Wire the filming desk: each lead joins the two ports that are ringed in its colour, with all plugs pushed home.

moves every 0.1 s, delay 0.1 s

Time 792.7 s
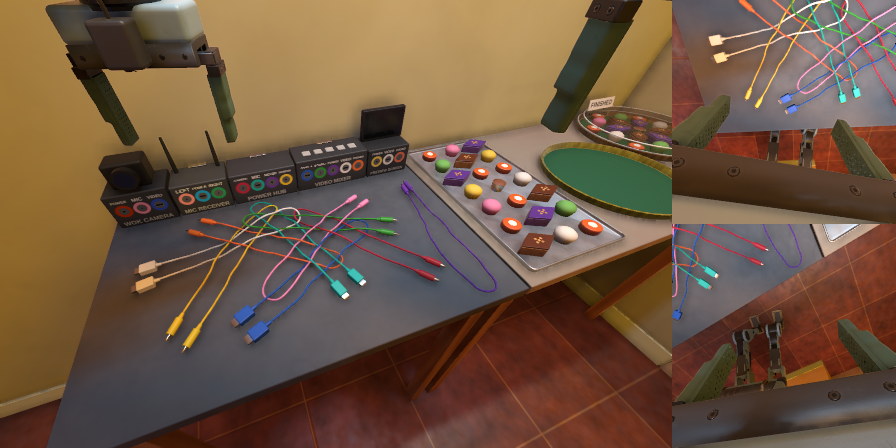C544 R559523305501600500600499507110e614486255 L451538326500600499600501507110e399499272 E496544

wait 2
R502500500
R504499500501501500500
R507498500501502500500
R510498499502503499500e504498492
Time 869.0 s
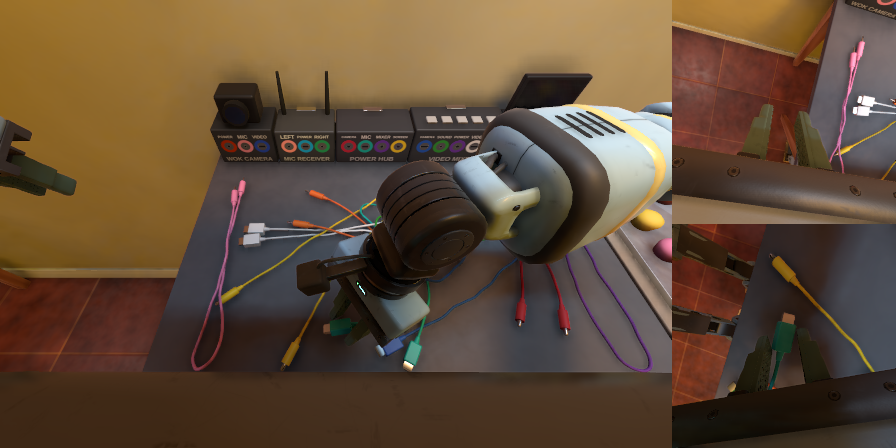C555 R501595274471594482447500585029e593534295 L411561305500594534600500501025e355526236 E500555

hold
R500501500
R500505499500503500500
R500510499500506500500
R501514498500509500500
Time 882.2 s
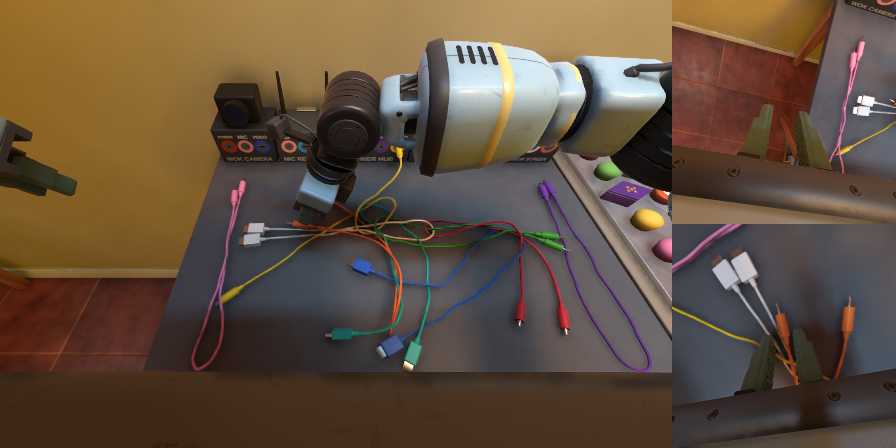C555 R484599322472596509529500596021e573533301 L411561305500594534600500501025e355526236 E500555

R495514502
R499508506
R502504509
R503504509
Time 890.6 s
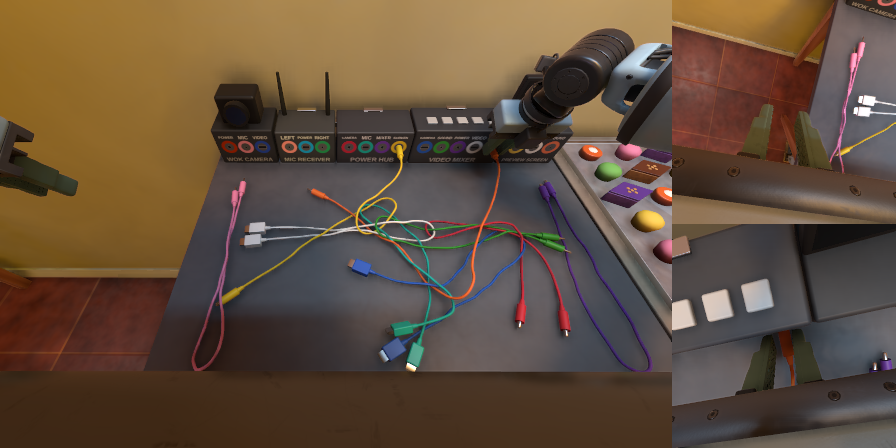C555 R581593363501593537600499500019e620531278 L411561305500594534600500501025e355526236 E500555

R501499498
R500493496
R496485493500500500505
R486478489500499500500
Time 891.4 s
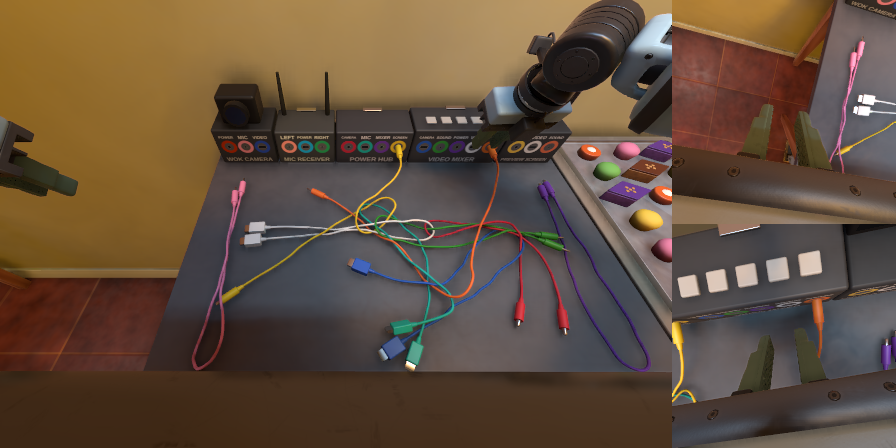C555 R563583355495593537599499514024e618525279 L411561305500594534600500501025e355526236 E500555

R437500485499475500500e479497518
R437500485499474500500e476497520
R436500485499474500500
R437500485499475500500
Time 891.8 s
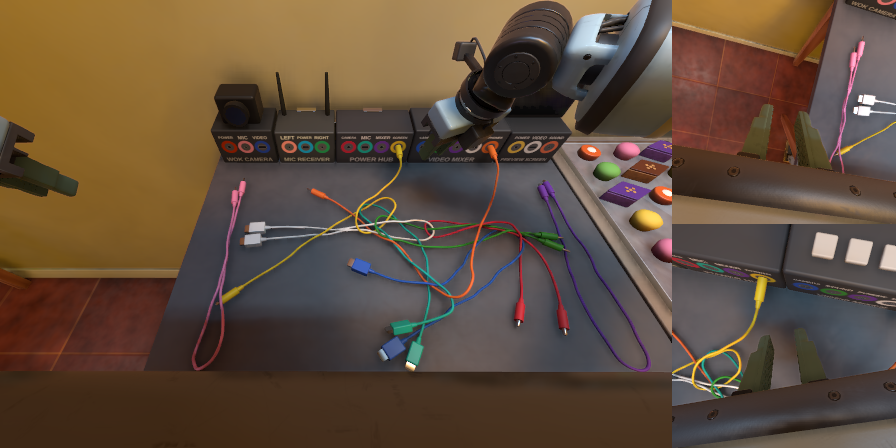C555 R536583348483594531587499550024e608524287 L411561305500594534600500501025e355526236 E500555

R437499484499475500500
R437500484500474500500e465501519
R438501485500475500500e461499518
R444507488500480500500
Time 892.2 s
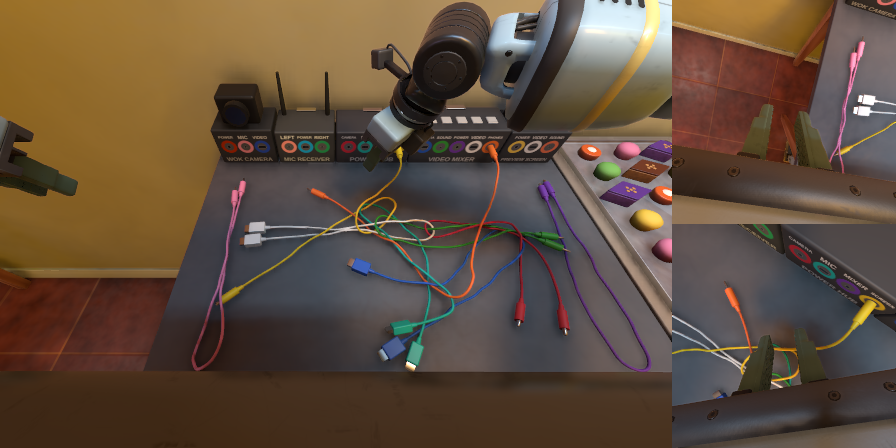C555 R506584341473594521559499581024e592525295 L411561305500594534600500501025e355526236 E500555

R453514492500486500500
R469518497500493500500
R484516500500497500500
R494510501
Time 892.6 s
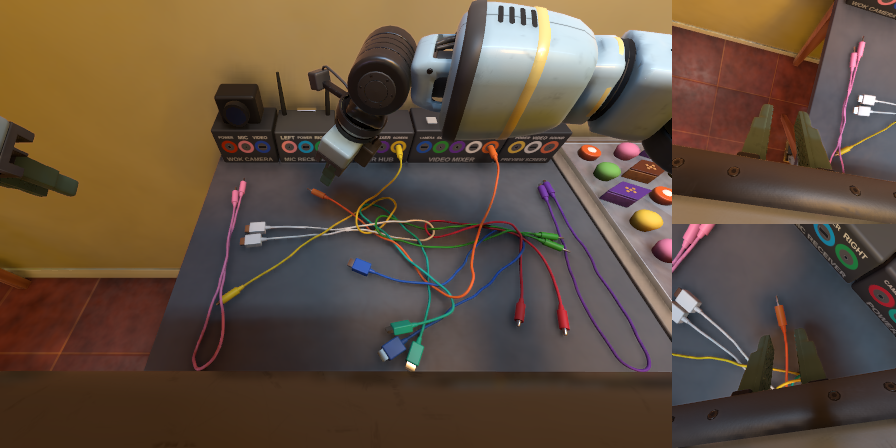C555 R494590339471594518550499586024e581529299 L411562305500594534600500501025e355526236 E500555

hold
hold
hold
R498508502
R495516503500501500500
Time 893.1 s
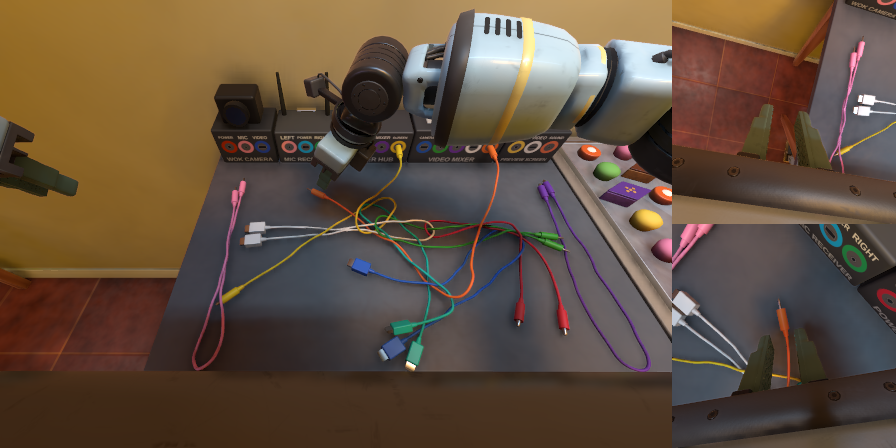C555 R494591340471594518551499586024e580531300 L411562305500594534600500501025e355526236 E500555

R492525504e490512503
R490528505e488513503
R492524504e490512502
R495515503e493507501
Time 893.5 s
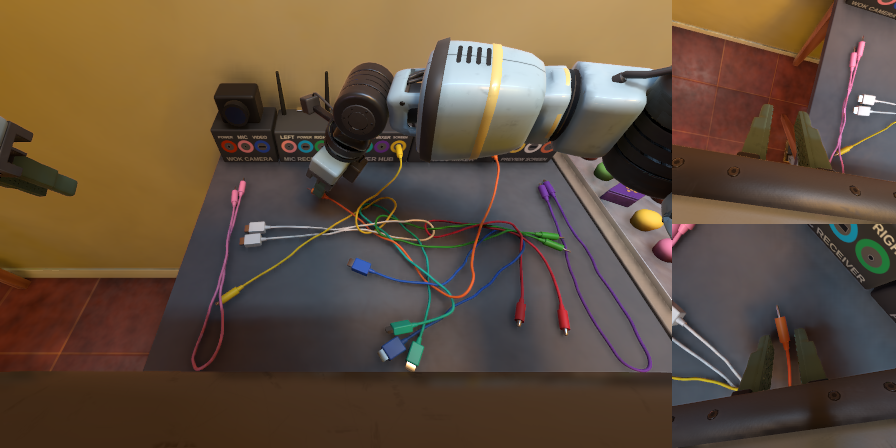C555 R490602341471594518551499586024e575536301 L411561305500594534600500501025e355526236 E500555

R498507502500501501500
hold
R500501500500500500500
R500501500500500500476
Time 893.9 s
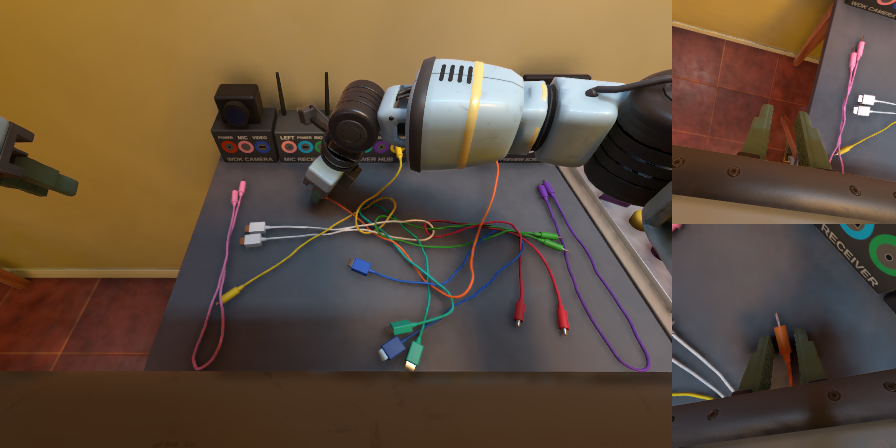C555 R490604342471594518552500585024e574537301 L411562305500594534600500501025e355526236 E500555

hold
hold
hold
hold
hold
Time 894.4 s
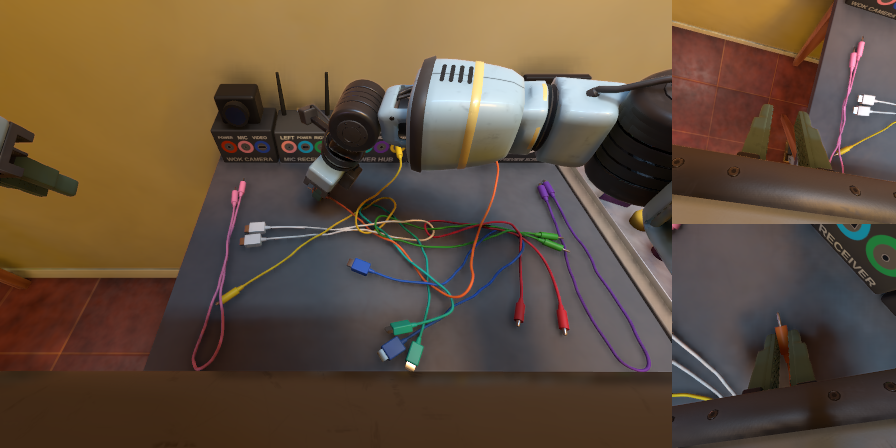C555 R490604342471594519552499585011e574537301 L411562305500594534600500501025e355526236 E500555

R501493497
R505484495
R515472496500504500500
R524466496500511500500
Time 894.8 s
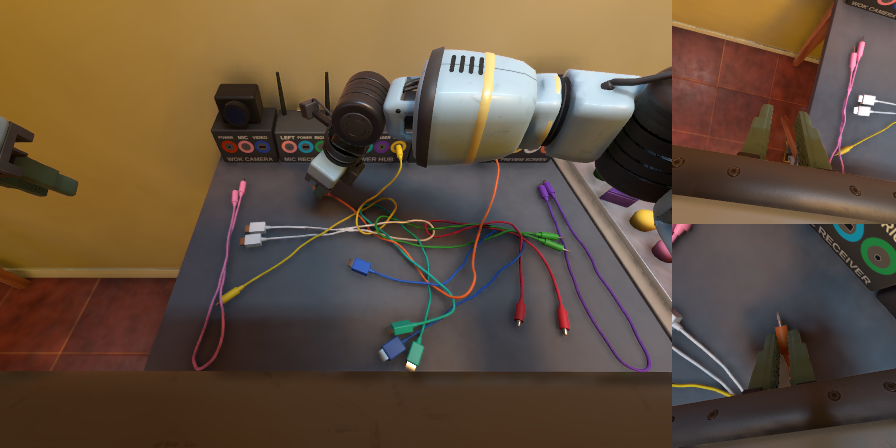C555 R493598341471594519554500584011e578534300 L411562305500594534600500501025e355526236 E500555

R533468498500521500500e527475491
R538477500500530501500e528477489
R539487502500535501500
R537494504500536500500
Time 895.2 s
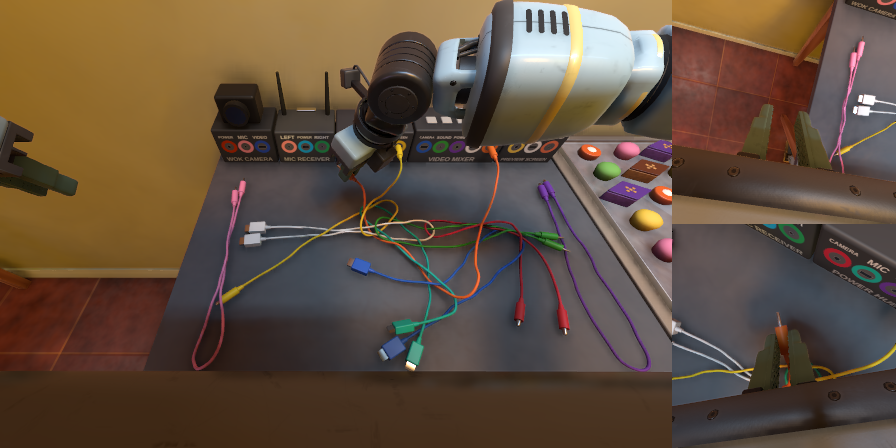C555 R508587341479593530583500556011e590525296 L411562305500594534600500501025e355526236 E500555

R536500505500536500500
R536500506501536500500e511494495
R537501505501536500500e508493495
R537501504501536500500e506494496
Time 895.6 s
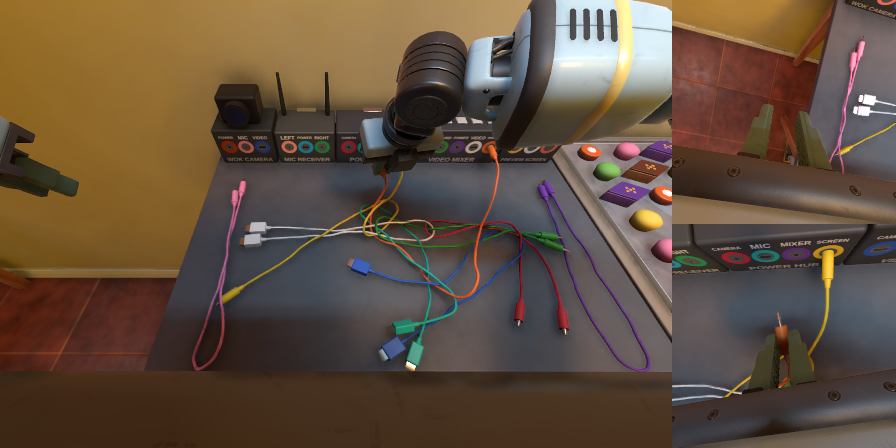C555 R523587343497593537600500506011e595522293 L411561305500594534600500501025e355526236 E500555

R536500504501537500500
R536501504501537499500
R537501503501536499500
R537502502501536499500
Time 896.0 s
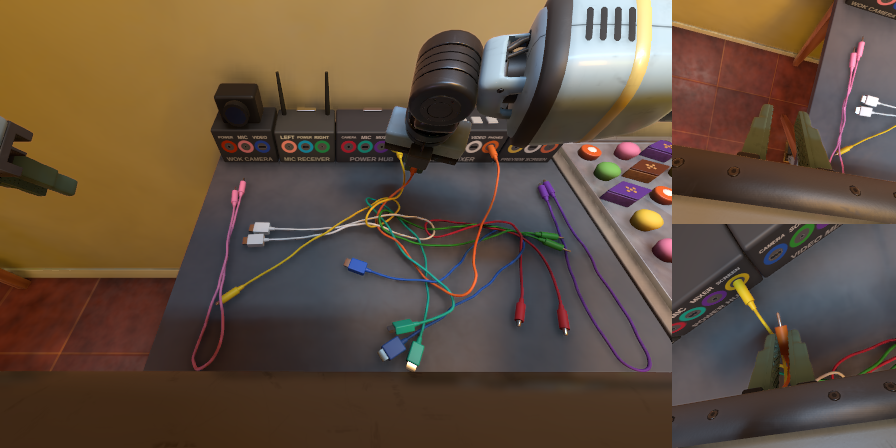C555 R541587345520592534585500448011e597522292 L411561305500594534600500501025e355526236 E500555

R536501502501536499500e502500499
R536501502501536499500e501498499
R536501501501536498500e502501499
R536502500500536498500e501503500
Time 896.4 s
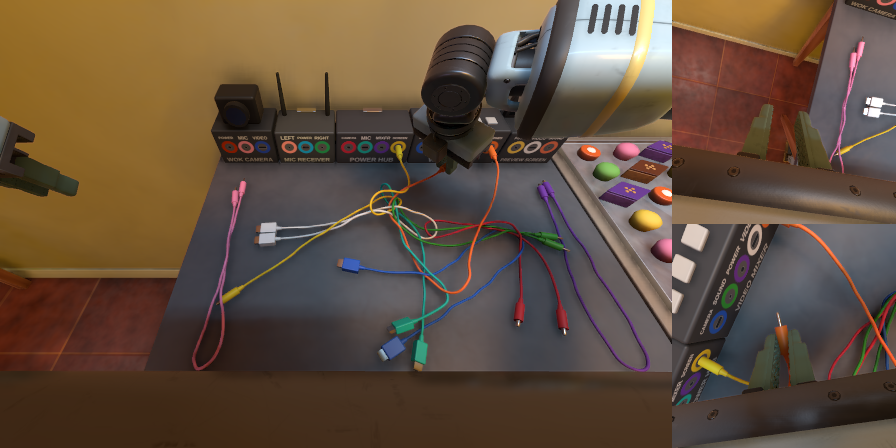C555 R555588345535591522552500415011e598522292 L412562305500594534600500501025e355526236 E500555

R535501500500536498500e502503500
R534500501501536499500e502503500
R535502500500536499500e502504500
R537501500500535498500
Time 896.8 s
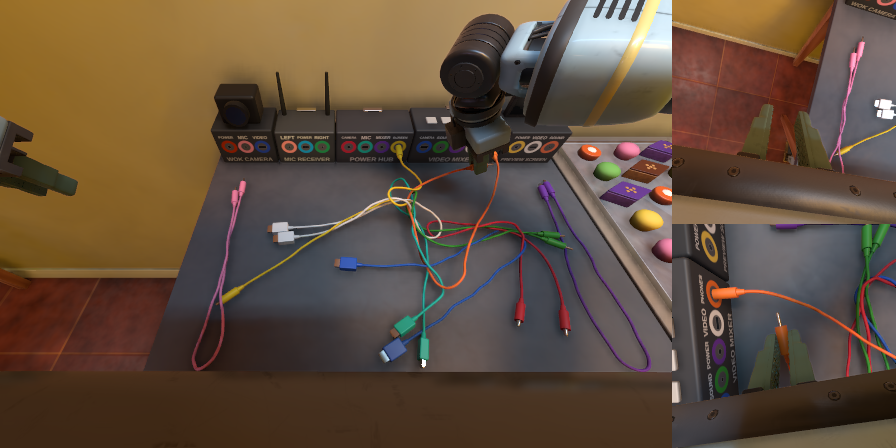C555 R570588345543590500501500400011e599524291 L411561305500594534600500501025e355526236 E500555

R542500500500531498500
R546502499500526499500
R545502497500517499500
R539502496500507499500
